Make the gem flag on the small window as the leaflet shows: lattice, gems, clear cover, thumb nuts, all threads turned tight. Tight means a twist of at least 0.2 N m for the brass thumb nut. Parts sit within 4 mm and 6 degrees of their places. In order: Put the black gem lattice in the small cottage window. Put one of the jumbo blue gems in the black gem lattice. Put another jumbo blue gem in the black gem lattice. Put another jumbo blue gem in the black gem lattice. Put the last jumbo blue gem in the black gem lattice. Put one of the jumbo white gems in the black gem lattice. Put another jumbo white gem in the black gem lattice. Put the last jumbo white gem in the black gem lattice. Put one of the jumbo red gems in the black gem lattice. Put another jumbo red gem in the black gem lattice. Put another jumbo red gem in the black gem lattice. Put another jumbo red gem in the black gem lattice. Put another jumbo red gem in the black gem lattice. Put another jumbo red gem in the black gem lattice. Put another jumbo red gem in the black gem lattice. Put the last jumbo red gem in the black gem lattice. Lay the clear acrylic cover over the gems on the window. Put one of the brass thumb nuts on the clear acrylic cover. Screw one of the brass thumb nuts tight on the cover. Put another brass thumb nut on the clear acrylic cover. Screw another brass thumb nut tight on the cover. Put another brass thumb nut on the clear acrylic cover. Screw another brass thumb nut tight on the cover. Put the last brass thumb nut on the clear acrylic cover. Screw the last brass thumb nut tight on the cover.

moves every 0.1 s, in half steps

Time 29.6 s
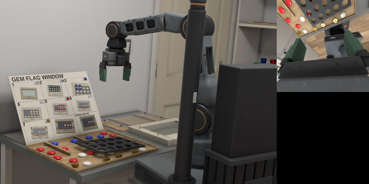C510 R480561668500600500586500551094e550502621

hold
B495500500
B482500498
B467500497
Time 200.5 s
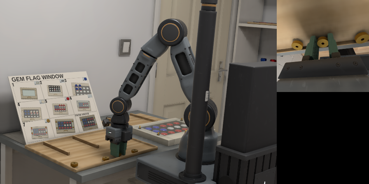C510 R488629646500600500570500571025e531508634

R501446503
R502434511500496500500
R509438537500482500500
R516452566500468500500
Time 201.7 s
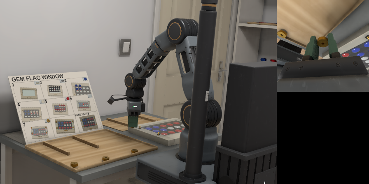C510 R503614700500600499487501599025e542508649

R530502621502442501500
R529502615501444498500
R527504604501450498500
R522510589502460501500
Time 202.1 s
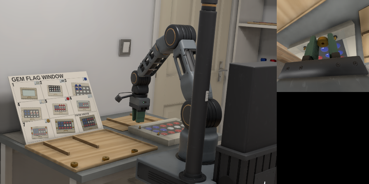C510 R509615723500600499450501587025e541514662

R516514566502474501500
R510514540503486499500
R504510519
R501504506500498500500
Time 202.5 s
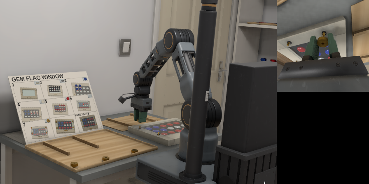C510 R511617731500600500442500582025e540518668

hold
hold
hold
R502504501
R501510503
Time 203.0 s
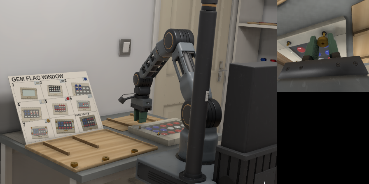C510 R511618731500600500442500582025e540518668

R501512503
R501512503
R501510503
R501510503
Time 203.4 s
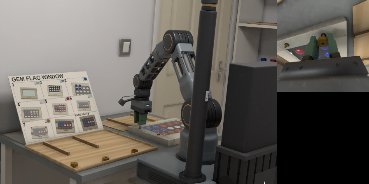C510 R511620731500600500442500582025e540519670

R500510500
R500510500
R500510500
R500510500
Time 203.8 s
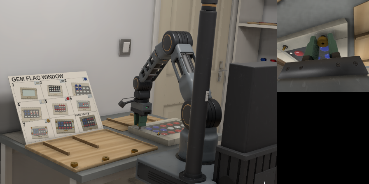C510 R511622731500600500442500582025e539520671

R500508500
R500508500
R500508500
R500500500
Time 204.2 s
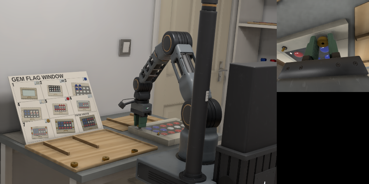C510 R511623732500600500442500582025e539521672

hold
hold
hold
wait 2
R500500500500528500500
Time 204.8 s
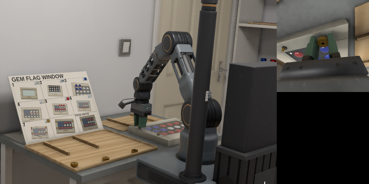C510 R511623732500600500444500583025e539521671

R500500500500560500500
R500500500500584500500
R500500500500602500500
R500500500500608500500
